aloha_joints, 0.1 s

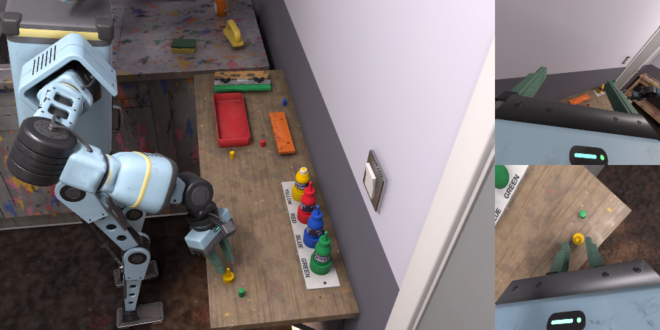R joints 40 110 -61 116 -111 46 71, 292 -615 965, 25 -26 -93, -71 -70 1, 30. L joints 85 75 -55 126 91 -25 -165, 472 211 1313, 68 -73 -11, -72 -68 13, 110. Torso joints 505. Base. Camera 178 -1293 1898, 18 72 -68, 97 -24 0
[1.484, 1.314, -0.966, 2.192, 1.582, -0.428, -2.877, 1.00, 0.690, 1.921, -1.072, 2.022, -1.937, 0.794, 1.240, 0.27, 0.505, 0.000, 0.000, 0.000]

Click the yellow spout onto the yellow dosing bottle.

[1.484, 1.315, -0.966, 2.193, 1.584, -0.428, -2.878, 1.00, 0.676, 1.882, -1.089, 1.986, -1.972, 0.775, 1.253, 0.27, 0.505, 0.000, 0.000, 0.000]
